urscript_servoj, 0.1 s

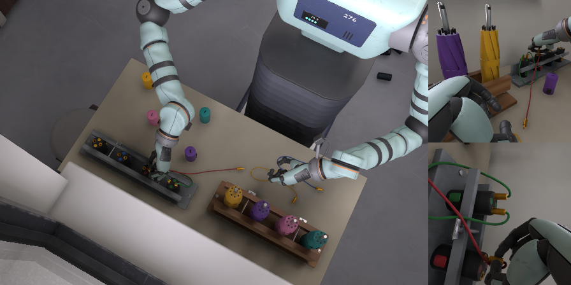R joints 41 51 -51 97 24 -61 32, 588 -260 92, 47 -49 -74, 77 64 6, 0, tips 14 29 90, 16 46 92, 5 38 54. L joints 15 26 -24 115 67 -67 55, 410 44 110, -18 -68 -71, -97 26 0, 8, tips 15 -25 90, 15 -54 91, 5 -36 62. Torso joints 266. Base. Camera 754 12 1312, -26 -12 -96, -48 88 2
servoj([0.7203, 0.8858, -0.8895, 1.7012, 0.4144, -1.0566, 0.5610]) # right
rq_move(255) # right
set_thumb([0.014, 0.029, 0.090]) # right
set_index([0.016, 0.046, 0.092]) # right
set_middle([0.005, 0.038, 0.054]) # right
servoj([0.2600, 0.4577, -0.4200, 2.0123, 1.1780, -1.1778, 0.9576]) # left
rq_move(229) # left
set_thumb([0.015, -0.025, 0.090]) # left
set_index([0.015, -0.054, 0.091]) # left
set_middle([0.005, -0.036, 0.062]) # left
set_torso([0.266])
set_base([0.000, 0.000, 0.0000])

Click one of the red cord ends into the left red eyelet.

servoj([0.7185, 0.8852, -0.8909, 1.6978, 0.4098, -1.0511, 0.5602]) # right
set_thumb([0.015, 0.039, 0.086]) # right
set_index([0.017, 0.037, 0.087]) # right
rq_move(228) # left
set_index([0.014, -0.054, 0.091]) # left
set_middle([0.005, -0.037, 0.062]) # left
set_base([0.000, 0.000, 0.0001])
